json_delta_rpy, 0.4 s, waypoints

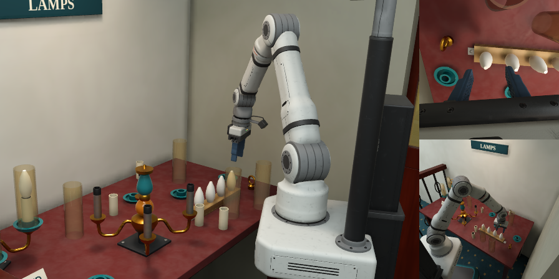R 301 -429 171, 6 -1 -100, 24 97 1, 52. Camera 92 1384 809, 16 -94 -30, -98 -18 4

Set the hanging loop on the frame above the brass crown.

{"arm": {"position": {"x": -52.0, "y": -104.3, "z": -91.8}, "rotation": {"roll": 0.6, "pitch": 3.5, "yaw": 1.8}}}
